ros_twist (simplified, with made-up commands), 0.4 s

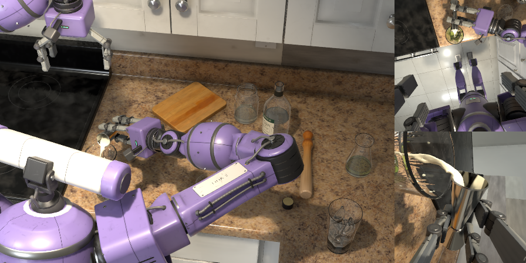R 555 0 200, 44 83 -33, 33 19 93, 28. L 413 11 551, 0 0 -100, 0 -100 0, 128. Camera -739 -474 1521, 70 12 -70, 16 -99 -1

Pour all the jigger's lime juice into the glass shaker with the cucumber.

right_twist: {linear: {x: -0.010, y: 0.018, z: 0.033}, angular: {x: -0.31, y: -0.58, z: 0.23}}
right_gripper: {position: 0.018}
left_twist: {linear: {x: 0.000, y: 0.000, z: 0.000}, angular: {x: 0.00, y: 0.00, z: 0.00}}
left_gripper: {position: 0.128}
